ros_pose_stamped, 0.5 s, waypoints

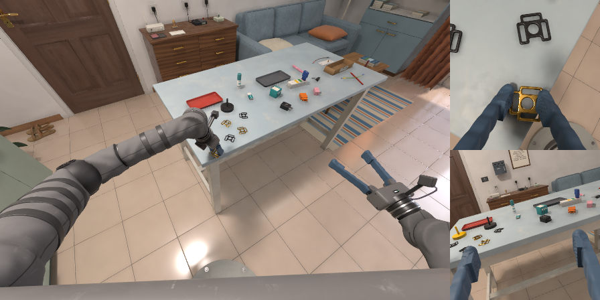R 421 -428 157, 96 27 -7, 27 -96 -6, 124. L 593 19 20, 31 -25 -92, -64 -77 -1, 31. Camera 96 -3 621, 63 -2 -77, -4 -100 0
right_pose: {position: {x: 0.4207, y: -0.4284, z: 0.1572}, orientation: {x: -0.727, y: -0.079, z: -0.672, w: 0.113}}
right_gripper: {position: 0.1240}
left_pose: {position: {x: 0.5929, y: 0.0188, z: 0.0198}, orientation: {x: 0.920, y: -0.334, z: 0.195, w: 0.067}}
left_gripper: {position: 0.0314}

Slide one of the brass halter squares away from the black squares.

right_pose: {position: {x: 0.4209, y: -0.4285, z: 0.1571}, orientation: {x: -0.727, y: -0.079, z: -0.672, w: 0.113}}
left_pose: {position: {x: 0.5851, y: 0.0115, z: 0.0167}, orientation: {x: 0.844, y: -0.504, z: 0.159, w: 0.094}}
left_gripper: {position: 0.0311}
